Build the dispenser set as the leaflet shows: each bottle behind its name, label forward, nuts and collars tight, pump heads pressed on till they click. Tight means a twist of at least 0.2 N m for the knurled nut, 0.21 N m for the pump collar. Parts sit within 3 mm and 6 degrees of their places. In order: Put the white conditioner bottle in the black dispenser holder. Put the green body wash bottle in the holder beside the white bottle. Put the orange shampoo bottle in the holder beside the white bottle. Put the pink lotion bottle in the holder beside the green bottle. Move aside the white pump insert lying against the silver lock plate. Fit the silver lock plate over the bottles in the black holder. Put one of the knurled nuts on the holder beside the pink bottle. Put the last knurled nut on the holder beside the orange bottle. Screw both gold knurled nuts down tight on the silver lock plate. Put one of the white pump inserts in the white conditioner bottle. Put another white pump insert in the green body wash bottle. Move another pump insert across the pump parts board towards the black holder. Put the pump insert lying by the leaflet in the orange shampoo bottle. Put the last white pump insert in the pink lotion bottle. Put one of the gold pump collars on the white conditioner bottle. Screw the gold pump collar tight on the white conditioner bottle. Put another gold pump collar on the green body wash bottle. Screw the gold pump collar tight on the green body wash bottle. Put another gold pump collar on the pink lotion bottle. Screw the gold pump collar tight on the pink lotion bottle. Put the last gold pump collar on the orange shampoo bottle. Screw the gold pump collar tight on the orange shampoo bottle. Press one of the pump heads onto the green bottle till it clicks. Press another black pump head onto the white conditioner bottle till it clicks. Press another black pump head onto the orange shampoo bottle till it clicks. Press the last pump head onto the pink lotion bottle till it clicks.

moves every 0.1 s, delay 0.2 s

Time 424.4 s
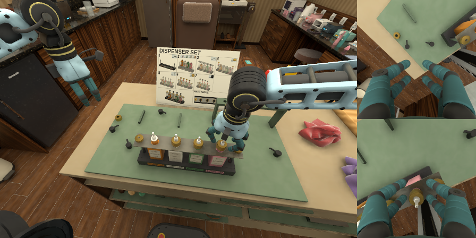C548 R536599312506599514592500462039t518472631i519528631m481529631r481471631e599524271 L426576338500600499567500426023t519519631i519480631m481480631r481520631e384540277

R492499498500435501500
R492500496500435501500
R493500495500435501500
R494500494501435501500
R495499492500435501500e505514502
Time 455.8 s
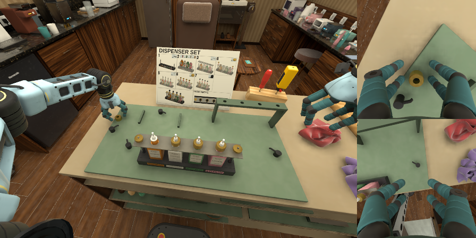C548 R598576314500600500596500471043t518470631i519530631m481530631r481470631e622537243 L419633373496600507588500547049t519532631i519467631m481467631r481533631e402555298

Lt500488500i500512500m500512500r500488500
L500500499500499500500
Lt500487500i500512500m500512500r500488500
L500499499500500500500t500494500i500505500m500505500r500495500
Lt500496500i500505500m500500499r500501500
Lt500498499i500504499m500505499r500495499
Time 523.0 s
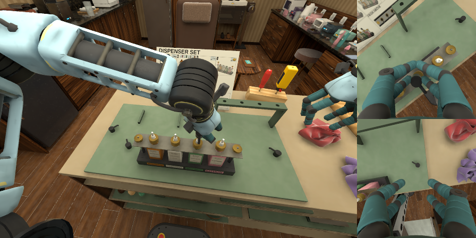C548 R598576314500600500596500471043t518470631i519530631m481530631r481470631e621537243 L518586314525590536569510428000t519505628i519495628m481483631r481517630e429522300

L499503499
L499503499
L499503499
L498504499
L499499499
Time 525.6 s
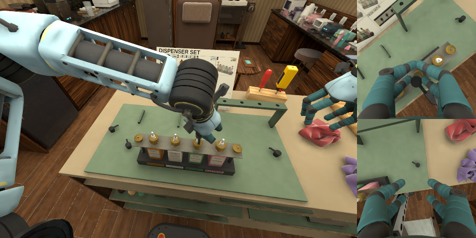C548 R598576314500600500596500471043t518470631i519530631m481530631r481470631e621537243 L518586314524590536569510428000t519505628i519495628m481483631r481517630e430522300

L499502499
L499503499
L499503499
L499504499
L499500499
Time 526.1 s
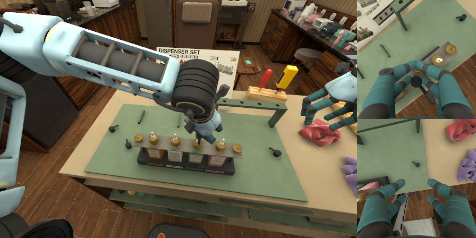C548 R598576314500600500596500471043t518470631i519530631m481530631r481470631e621537243 L518587314524590535569510428000t519505628i519495628m481483631r481517630e430522301

hold
hold
hold
L498500499
hold
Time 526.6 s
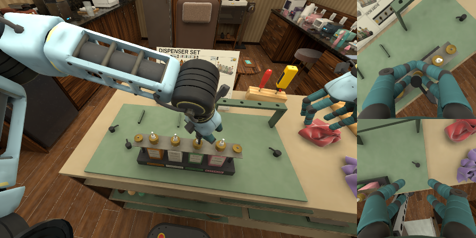C548 R598576314500600500596500471043t518470631i519530631m481530631r481470631e621537243 L519586314524591535569510428000t519505628i519495628m481483631r481517630e430522300

hold
L499498499
L499497499
L499497499
hold
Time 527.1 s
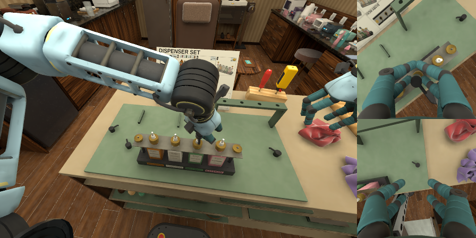C548 R598576314500600500596500471043t518470631i519530631m481530631r481470631e621537243 L518586314524590535569510428000t519505628i519495628m481483631r481517630e430522300

hold
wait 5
L498499499501500499500
L496499499
L495500499501500499500
L496501499
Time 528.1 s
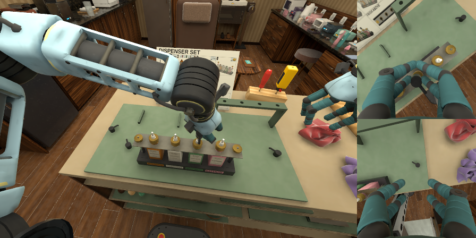C548 R598576314500600500596500471043t518470631i519530631m481530631r481470631e621537243 L518586314524590536569510428000t519505628i519495628m481483631r481517630e429522300

L498502499
L499503499
L499503499
L499503499
L499504499
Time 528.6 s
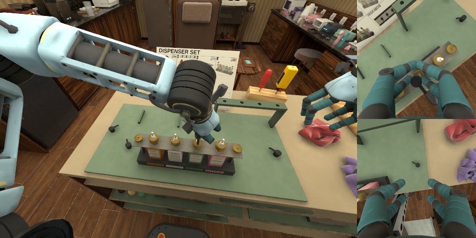C548 R598576314500600500596500471043t518470631i519530631m481530631r481470631e621537243 L518586314525590536569510428000t519505628i519495628m481483631r481517630e429522300

L499504499
L499499499
hold
hold
hold
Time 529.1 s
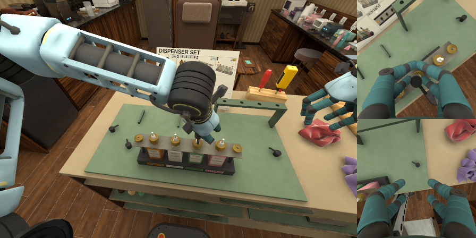C548 R598576315500600500596500471043t518470631i519530631m481530631r481470631e621537243 L518586314525590536569510428000t519505628i519495628m481483631r481517630e429523300

hold
hold
L499499499
L499497499
hold
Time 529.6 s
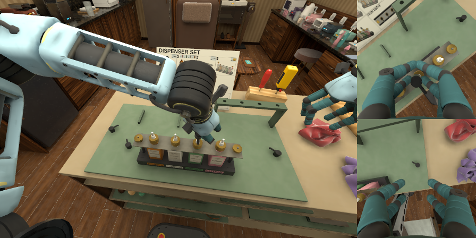C548 R598576314500600500596500471043t518470631i519530631m481530631r481470631e621537243 L518586314525590536569510428000t519505628i519495628m481483631r481517630e429522300

hold
hold
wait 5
L499499500
L500500501
hold
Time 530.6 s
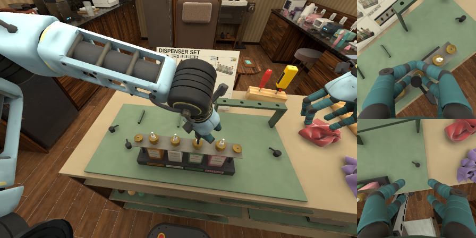C548 R598576314500600500596500471043t518470631i519530631m481530631r481470631e621537243 L518586314525590536569510428000t519505628i519495628m481483631r481517630e429522300

L500502500
L499502499
L499503499
L499503499
L499503499
